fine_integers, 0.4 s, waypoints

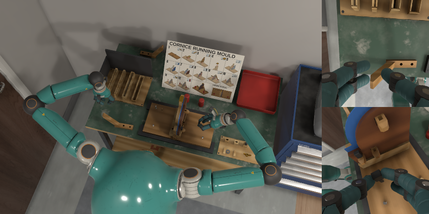R 417 -208 150, -3 69 -72, 93 -25 -28, 15, tips 0 -9 145, 12 16 145, -12 30 147. L 396 303 177, 0 0 -100, 2 -100 0, 16, tips 0 17 146, 12 -16 147, -12 -16 147. Base. Camera -263 -248 1718, 41 15 -90, 28 -96 -3
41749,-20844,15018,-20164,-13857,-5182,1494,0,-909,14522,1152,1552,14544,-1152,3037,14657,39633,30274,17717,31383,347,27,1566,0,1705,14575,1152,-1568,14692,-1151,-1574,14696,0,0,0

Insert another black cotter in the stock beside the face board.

41736,-14388,14418,-20017,-13923,-5241,46,0,-493,14365,1151,977,14337,-1151,3016,14732,39668,30385,17652,31434,315,68,1500,0,1645,14581,1152,-1556,14696,-1151,-1498,14612,7,-9,4
